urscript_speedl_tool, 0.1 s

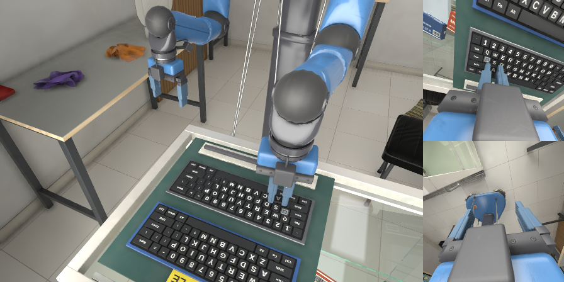R -138 468 748, -1 100 -1, -83 0 56, 94. L 121 444 348, 0 100 0, -96 0 29, 15. Base. Camera 1485, -1 66 75, 100 2 0

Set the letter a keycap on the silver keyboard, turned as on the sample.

speedl(in_tool([0.000, 0.000, 0.000, 0.00, 0.00, 0.00]), a=5) # right
rq_move(0) # right
speedl(in_tool([0.022, -0.056, 0.023, -0.02, -0.02, 0.37]), a=5) # left
rq_move(221) # left
set_base([0.000, 0.000, 0.00])
